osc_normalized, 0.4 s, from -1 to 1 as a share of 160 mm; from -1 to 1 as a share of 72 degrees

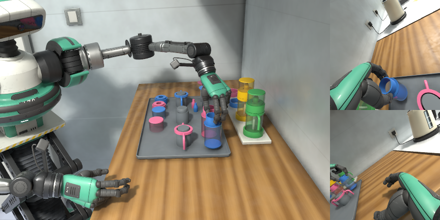R 549 23 46, -2 94 -34, 100 3 0, 74, tips 15 2 124, 24 91 125, 6 92 125, -10 40 66, -21 39 60. L 634 372 122, 1 0 -100, -93 37 -1, 38, tips 15 -22 124, 24 -75 125, 6 -75 125, -10 -40 62, -21 -39 56. Base. Camera 1083 -321 516, -63 66 -41, 74 67 -5

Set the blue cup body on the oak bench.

[0.000, 0.000, 0.000, 0.000, 0.000, 0.000, -0.54, 0.000, 0.000, 0.000, 0.000, 0.000, 0.000, 0.000, 0.000, 0.000, 0.000, 0.000, 0.000, 0.000, 0.000, 0.000, -0.097, -0.260, 0.364, 0.000, 0.000, 0.000, 0.52, 0.005, -0.010, 0.000, 0.000, 0.000, 0.000, 0.000, 0.000, 0.000, 0.001, 0.000, -0.016, -0.003, 0.005, -0.009, 0.000, 0.000, 0.000]
